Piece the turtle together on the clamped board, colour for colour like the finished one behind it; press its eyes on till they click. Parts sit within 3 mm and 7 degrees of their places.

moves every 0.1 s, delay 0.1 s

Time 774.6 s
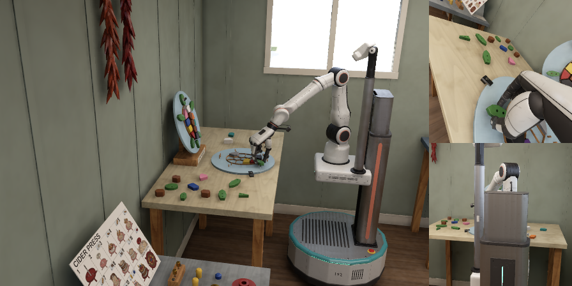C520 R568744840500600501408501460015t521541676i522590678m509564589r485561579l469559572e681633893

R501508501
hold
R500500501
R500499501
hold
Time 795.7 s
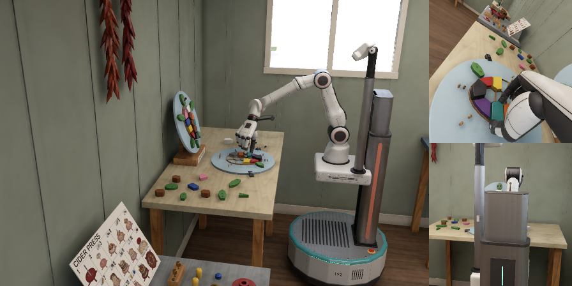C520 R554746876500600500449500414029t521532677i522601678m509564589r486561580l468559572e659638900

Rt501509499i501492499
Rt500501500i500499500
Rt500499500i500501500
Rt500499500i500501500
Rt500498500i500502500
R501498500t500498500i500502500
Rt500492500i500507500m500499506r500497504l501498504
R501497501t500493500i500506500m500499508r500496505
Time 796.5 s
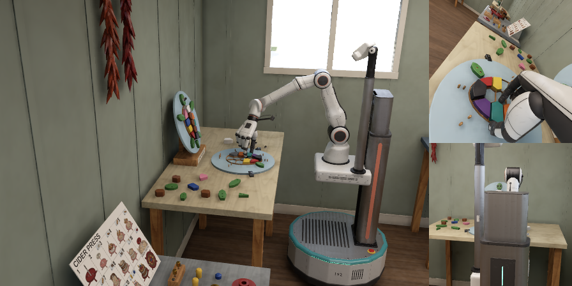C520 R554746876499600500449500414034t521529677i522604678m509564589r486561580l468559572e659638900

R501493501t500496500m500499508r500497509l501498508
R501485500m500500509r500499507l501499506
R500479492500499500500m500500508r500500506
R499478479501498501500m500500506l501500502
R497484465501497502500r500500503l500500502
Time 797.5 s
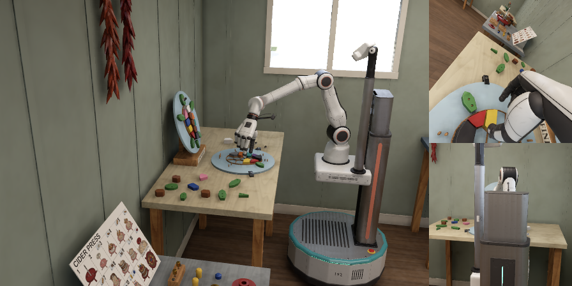C520 R550736845495600503457501410042t521523677i522610678m509562605r486557594l469556584e660638893

R495500442500495504500
R495500442500494504500
R495499442500494504500
R495499442500495504500
R494499443499495505500
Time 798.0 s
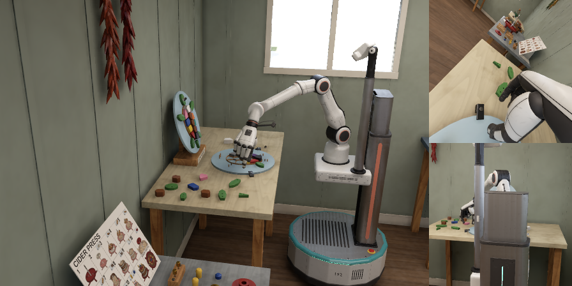C520 R547736813489599506466502406042t521523677i522610678m509562605r486557594l470555585e653642882

R494499443499495505500
R495499442500495504500
R495500443500495504500
R494500441499495504500
R494500444499495504500
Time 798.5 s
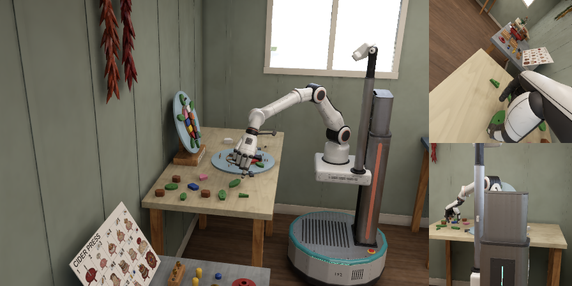C520 R543736777482598506476502403042t521523677i522610678m509562605r486557594l470555585e642655864

R495502446499495504500
R495506451499495504500
R496510463499496504500
R498514479
R499511491
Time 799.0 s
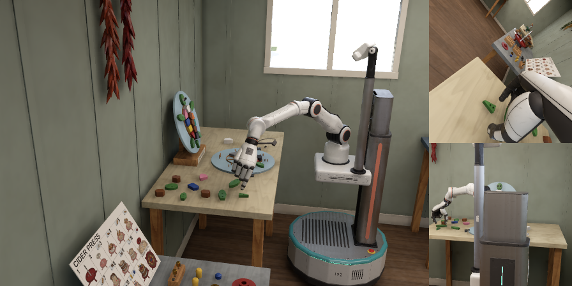C520 R541741754477597505483501401042t521523677i522610678m509562605r486557594l470555585e636669851

hold
hold
hold
R500499501
hold
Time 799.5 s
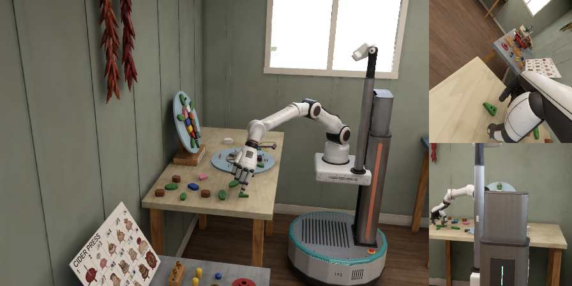C520 R540742754476597504483500401042t521523677i522610678m509562605r486557594l470555585e635670851

R501499501
R501502498t500506500i500494500
R499507493500499500500i500489500
R499512491t500506500i500495500
R500514494t500505500i500495500
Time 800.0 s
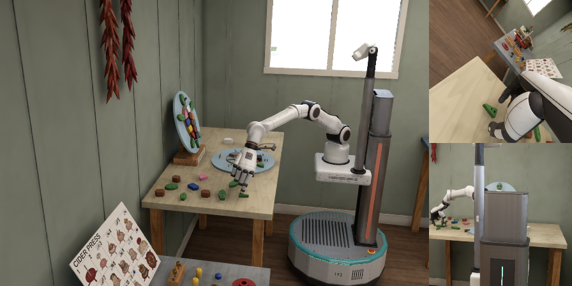C520 R540745751476597504484500401033t521528677i522602678m509562605r486557594l470555585e634672850

R500511497t500505500
R501510500t500502500
R501507501t501507499i501492499m500500498r500500498l500501498
R501503501t500503499i500497499m499500500r500500499l500501500
Rt500501500i499501500r500500501l500500501
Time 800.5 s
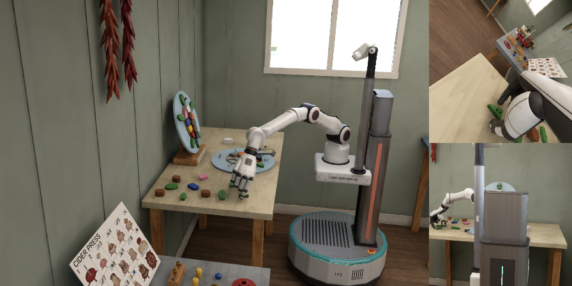C520 R540751750476597504484500401022t522536676i522596678m509562604r486557593l470556584e633675848

Rm500500502r500500501
hold
Rt500504500i500496500
Rt500510500i500490500
Rt500512500i501488500
Rt500511500i501488500
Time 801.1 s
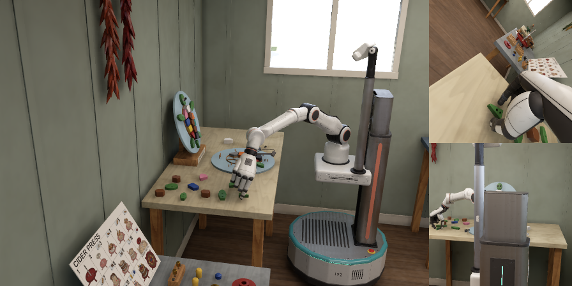C520 R540751750476597504484500401014t521542677i522592678m509562606r486557594l469555585e633675848

Rt500501499i500497499
Rt500505498i501493498m500500497r500500498l501500498
Rt501511496i502489496m500499495r500500496l501501496
Rt501507498i501494498r500500496
R501494501m500500495r500500496l501501496
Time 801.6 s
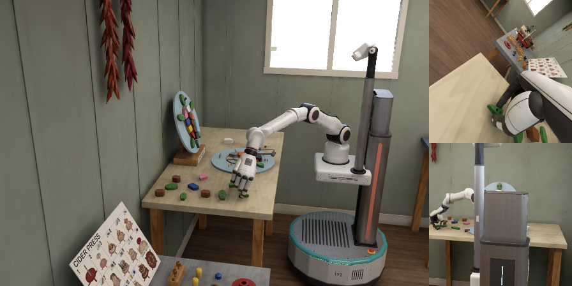C520 R540751750476597504484500401004t522547676i523584677m509562602r486557591l470556582e633675848

R501484500i500495499m500500495r500500496l501501496
R502475501r500500496
R503472503m500500496r500501496l500501497
R505474512i501494498m500500496r500501496l500501497
R510478526
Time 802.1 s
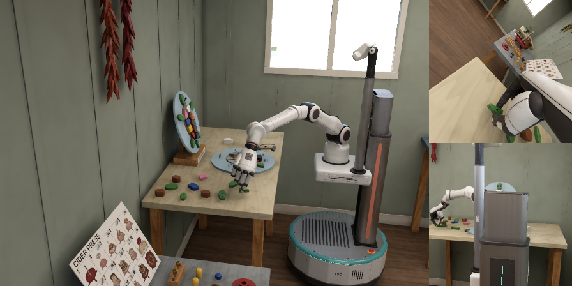C520 R540741751476597504484500401005t522548676i522585678m509562595r486558585l470558576e635671850

R515484539m500500496r499501496l500501497
R519491548t500507499i501493498m500501496
R521496554t500509498i501491497r499502498l500501498
R522498557t501511497i502490497m500502498r500502499
R522499557501501499500t502512496i502488496r500502499
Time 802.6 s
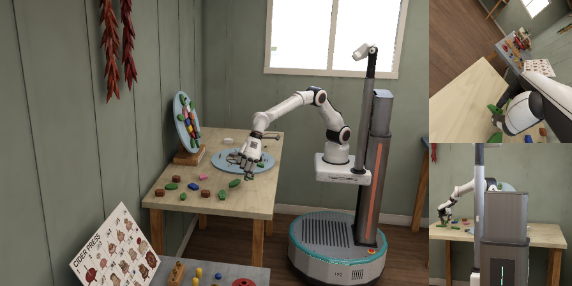C520 R549735775475597503484499401005t521548676i522585677m510563590r486559580l469559573e649649868

R522500557t502514496i502486496r500502499
R522500556t502515496i502485495
R522500557
R522499558i502484495
R522499557
